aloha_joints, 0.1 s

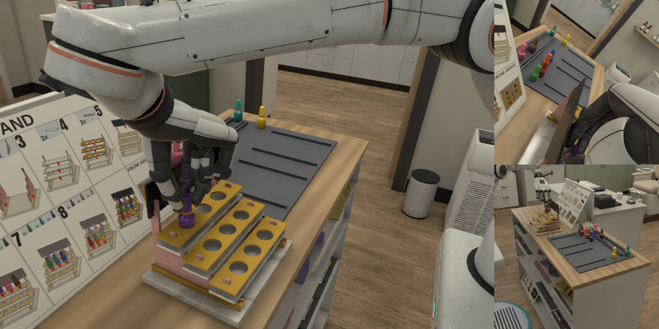R joints -37 37 63 -79 134 82, 596 254 165, 1 -3 -100, -10 -99 3, 6, tips 21 51 176, 34 78 178, 9 80 178, -14 61 79, -31 60 72. Torso joints 450. Base. Camera 299 673 509, 36 -79 -49, -90 -44 4
[-0.645, 0.652, 1.097, -1.373, 2.337, 1.424, 0.04, 0.021, 0.051, 0.176, 0.034, 0.078, 0.178, 0.009, 0.080, 0.178, -0.014, 0.061, 0.079, -0.031, 0.060, 0.072, 0.450, 0.000, 0.000, 0.000]

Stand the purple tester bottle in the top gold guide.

[-0.644, 0.651, 1.098, -1.371, 2.335, 1.425, 0.00, 0.022, 0.058, 0.174, 0.033, 0.075, 0.177, 0.009, 0.075, 0.176, -0.015, 0.061, 0.080, -0.030, 0.059, 0.073, 0.450, 0.000, 0.000, 0.000]
